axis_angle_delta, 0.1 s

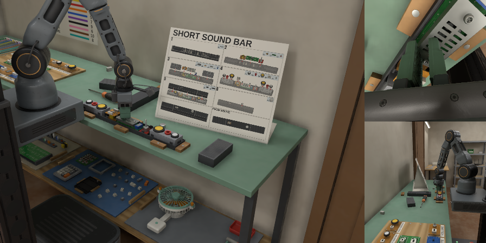R 286 -215 42, 0 0 -100, -69 -72 0, 12. Base. Camera -635 -1152 695, 72 52 -46, 60 -80 4

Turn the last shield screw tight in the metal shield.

position: 0.1 0.4 0.0; rotation: 0.00 0.00 1.00 17.0; gripper: 0.9
base: 0.0 0.0 0.0
